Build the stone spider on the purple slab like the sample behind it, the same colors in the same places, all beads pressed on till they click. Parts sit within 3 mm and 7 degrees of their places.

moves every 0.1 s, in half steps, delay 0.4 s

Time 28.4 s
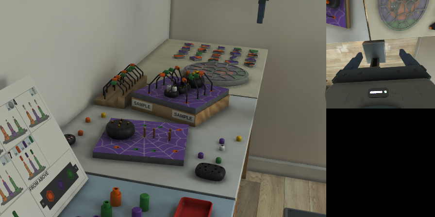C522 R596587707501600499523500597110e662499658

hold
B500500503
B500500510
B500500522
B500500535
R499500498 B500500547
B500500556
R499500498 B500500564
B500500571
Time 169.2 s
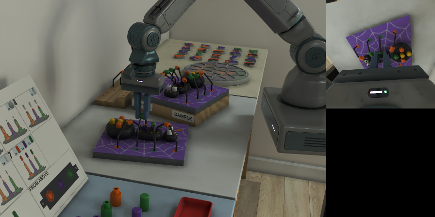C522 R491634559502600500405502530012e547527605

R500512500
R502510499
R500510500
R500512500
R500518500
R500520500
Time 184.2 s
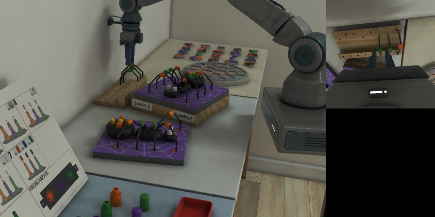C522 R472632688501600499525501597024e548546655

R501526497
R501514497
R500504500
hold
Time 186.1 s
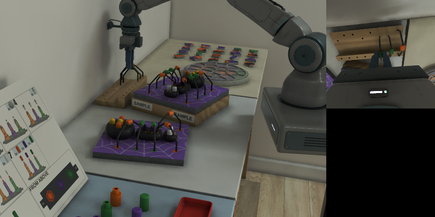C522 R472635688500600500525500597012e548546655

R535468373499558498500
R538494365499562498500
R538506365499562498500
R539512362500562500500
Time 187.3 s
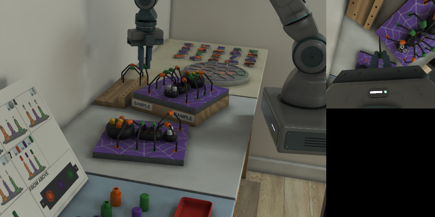C522 R490619627501600501594499534012e563513618

R529534395500550500500
R520546428500534500500
R512548459498520501500
R505540484
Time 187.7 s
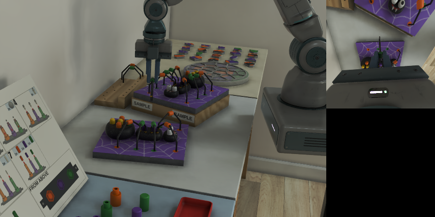C522 R497622600501600501600499491012e567510605

R502526495
R500514500500500500500
R499508503
hold
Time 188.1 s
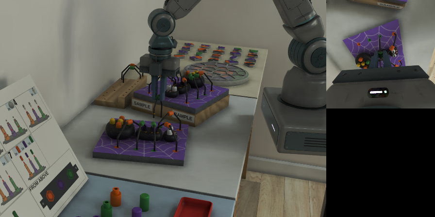C522 R502630584502600501594499466012e566512596

hold
hold
R500504500
R500510500
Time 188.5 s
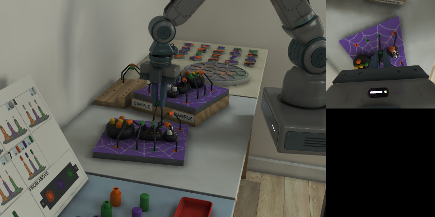C522 R502634583501600500594499465012e564514595

R501512502
R499512503
R501510502
R500512500
R500518500
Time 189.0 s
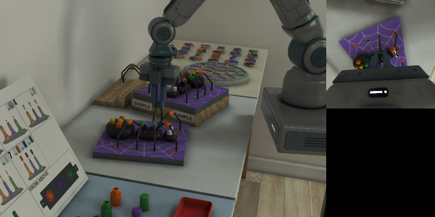C522 R502635583502600500594499465012e563514595

R500522500
R500516500
hold
hold
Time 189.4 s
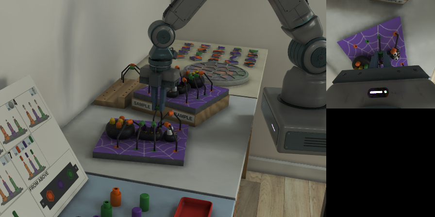C522 R502637584501600500594499465012e562515595

R500502500500500500510
R500502500500500500507
hold
hold
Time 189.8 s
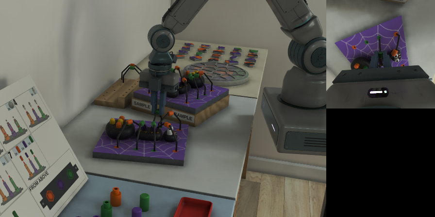C522 R502640584501600500594499465012e560516594

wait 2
R500484500
R499468503500498500500
R497452520500490500500
R491452546500480500500
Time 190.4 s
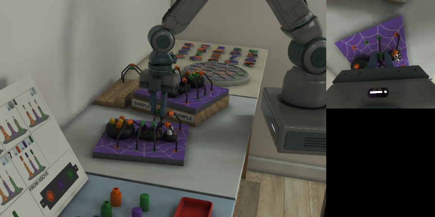C522 R502640584501600501594499465019e560516594

R482464583500466500500
R475480612500454500505e495498569
R468490629500446500500
R468494636500444500500
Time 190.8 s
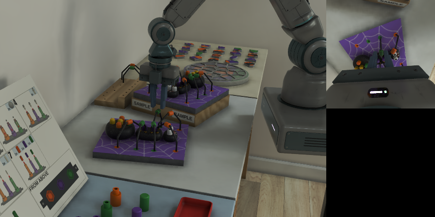C522 R501634586501600501595499469019e563514595

R469496635500442500500
R468496634500442500500
R467494635500442500500
R468496636500442500500
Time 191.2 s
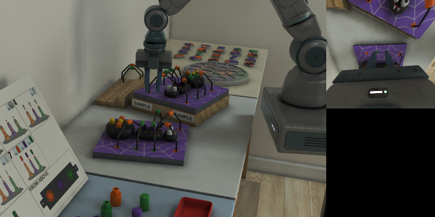C522 R496629608501600500600499501024e563513608

R469496635500442500500
R469496635500442500500
R468496634500442500500e489546584
R467496635500442500500
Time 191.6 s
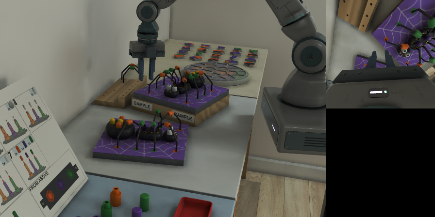C522 R489628635501600500592499539024e560517622

R467496635500442500500
R467494632501444502500
R472496623501448502500
R476500609500454500500
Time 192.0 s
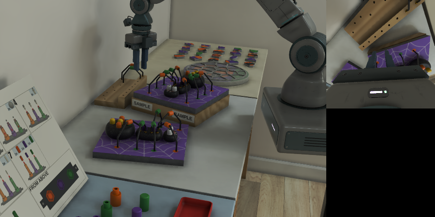C522 R483628661501600499569500572024e557525638

R481514581500464500500
R485524552501476502500
R493526524503488501500
R498520508
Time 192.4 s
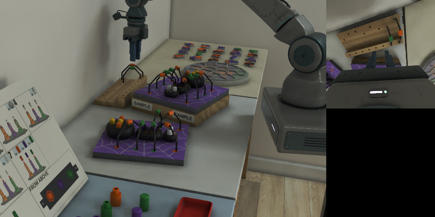C522 R477627687501600499538501592024e554538653

R498512501
R500508500
hold
hold
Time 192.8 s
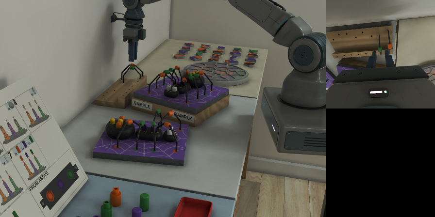C522 R474631697501600499524500597024e550548660

hold
R501512497498500501500
R500524496
R498534496
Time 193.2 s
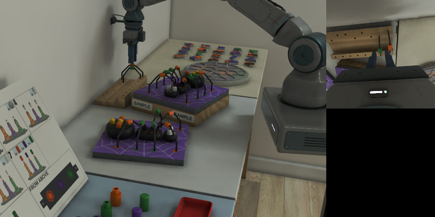C522 R474633697501600500524500597024e550549660

R499532498
R499524498
R502514499
R500506500
hold
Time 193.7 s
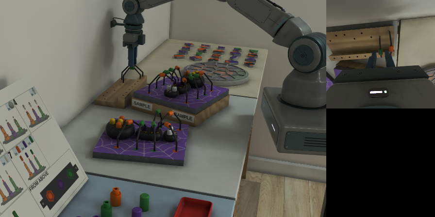C522 R474636696500600499524501597024e549551660

hold
R500500500500498500476
hold
R500500500500500500500
